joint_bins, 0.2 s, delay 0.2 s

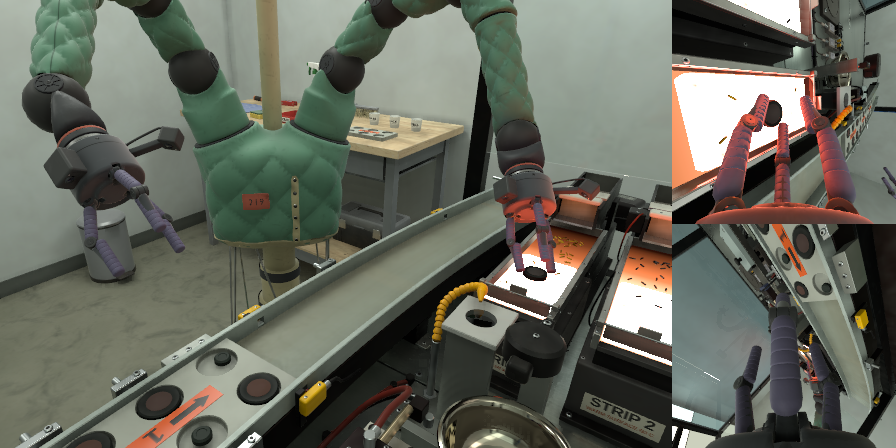R joints 8 17 50 60 60 28 -16, 717 -131 135, 61 55 -58, -43 -39 -82, 75. L joints 36 23 32 86 106 26 116, 630 419 34, 79 -16 -60, 58 -12 80, 42. Torso joints 344. Camera 1196 27 369, -91 11 -41, 12 99 1

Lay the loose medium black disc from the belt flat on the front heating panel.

128 128 128 128 128 128 128 188 128 128 128 128 128 128 128 92 128
